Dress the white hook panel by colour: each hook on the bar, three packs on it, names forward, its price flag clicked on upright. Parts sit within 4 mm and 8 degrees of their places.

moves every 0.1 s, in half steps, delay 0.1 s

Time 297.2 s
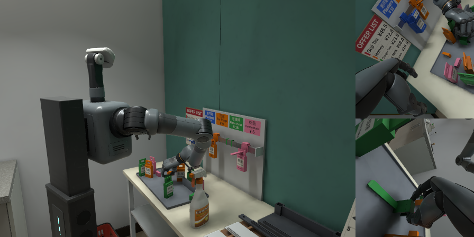C511 R478650602480585549402488482016t516524624i525569625m506544574r487540566e522562516 L434606661499598519400500493043t517494624i527413625m506457575r487460566e332579616

Rt502512497i499490497
Rm500500497r500500497
R500496500t502513497i499488497m500500497r500500497
R500476500m500500497r500500497
R505450499499504502500m500500497r500500497
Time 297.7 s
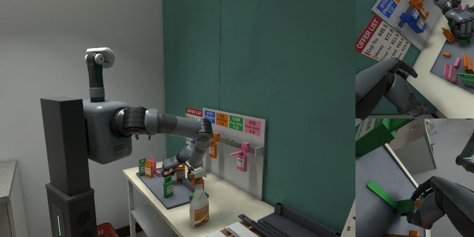C511 R478650602480585549402488482014t516526623i525568625m506544570r487540562e523561516 L434606661499598519400500493043t517494624i527413625m506457575r487460566e332579616

R523428493499512502500m500500497r500500497
R546414486500522500500
R570414477500534500500m500500497r500501498
R588418472500544500500
R594420469500546500500
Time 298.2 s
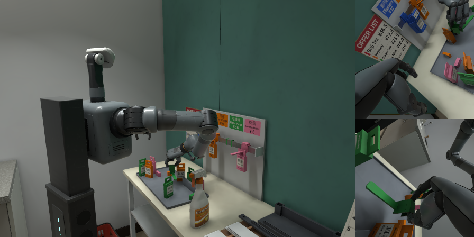C511 R490630598491585551401488502014t516526623i525568625m506544565r487541558e528546499 L434606661499598519400500493043t517494624i527413625m506457575r487460566e332579616

R594422469497546501500m500501499r500501499
R595422471497548501500
R594422473500548500500
R595422471500548500500
R595422471497546501500
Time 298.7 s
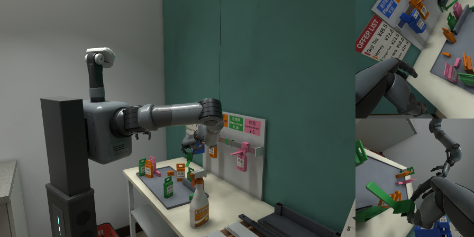C511 R516608590514586549412488545014t516526623i525568625m506545564r487542557e525532477 L434606661499598519400500493043t517494624i527413625m506457575r487460566e332579616

R595422471497546501500
R596420474500548500500
R594422473500548500500
R596422474498546499500
R595428476497544501500
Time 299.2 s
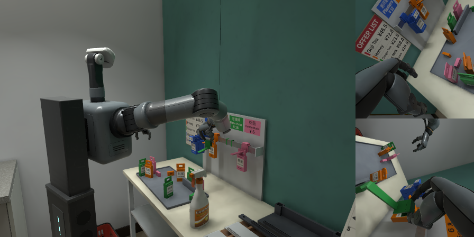C511 R543587582533587538440488579014t516526623i525568625m506545564r487542557e519523466 L434606661499598519400500493043t517494624i527413625m506457575r487460566e332579616

R590438483499540502500e491474499
R581460498500530500500
R569482514500518500500
R550500519
R533506515t504512498i499488497r500501500
